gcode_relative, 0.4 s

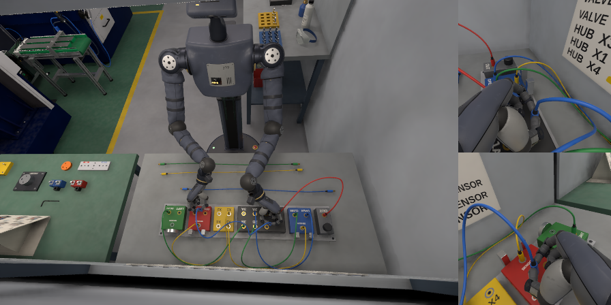R 668 -102 92, 64 27 -72, 42 -91 3, 2, tips 19 34 106, 18 57 108, 7 45 62, -10 43 56, -22 42 51. L 726 216 102, 66 -4 -75, -10 -99 -3, 2, tips 17 -34 106, 19 -57 108, 7 -46 63, -10 -43 56, -22 -42 51. Base. Camera 891 113 1053, -49 -8 -87, -4 100 -8

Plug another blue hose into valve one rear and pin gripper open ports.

T1 G91 G1 X3.3 Y8.6 Z-15.9 A0.0 B0.0 C0.0 S0.0
T2 G91 G1 X3.7 Y-8.9 Z-14.8 A0.0 B0.0 C0.0 S0.0
